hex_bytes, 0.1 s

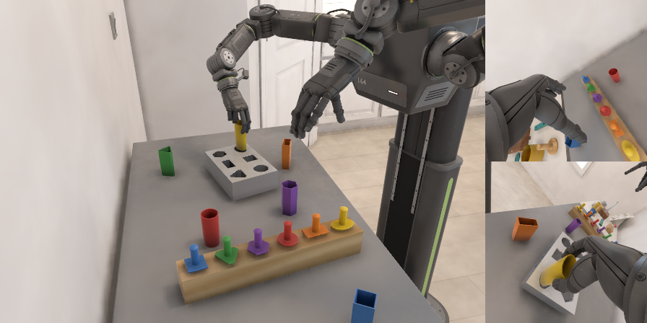R -24 475 1104, -1 100 1, 43 1 -90, 42, tips 13 13 104, 20 66 105, 5 68 105, -9 36 47, -18 35 43. L 125 278 649, 0 100 0, 89 0 45, 81, tips 13 10 103, 18 -89 104, 3 -90 105, -11 -90 102, -24 -88 86. Base. Camera 610, -2 47 88, 100 4 0

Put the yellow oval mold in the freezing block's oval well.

8018048A8800800800A8A7FA7BB81180681E80680082E80F800800800800800800800800800800800800000800800800800800800800800800800800800800800800800800800
